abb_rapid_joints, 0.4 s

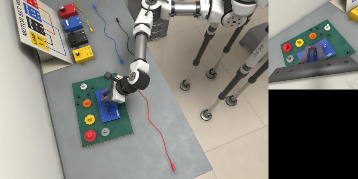R joints 39 89 -92 98 -136 88 90, 891 15 905, 60 -35 -72, -49 -87 1, 22. Torso joints 608. Base. Camera 938 431 1756, -19 -40 -89, -89 46 -2
MoveAbsJ [39.1,88.6,-92.0,98.3,-135.9,88.0,90.1], vmax, fine, tool0;
g_MoveTo 22.3;
Set_torso [607.6];
Set_base [0.0,0.0,0.0];

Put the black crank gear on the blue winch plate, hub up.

MoveAbsJ [30.2,87.8,-92.2,93.7,-136.5,90.2,92.8], vmax, fine, tool0;
g_MoveTo 0.0;
Set_base [-0.2,0.0,0.0];
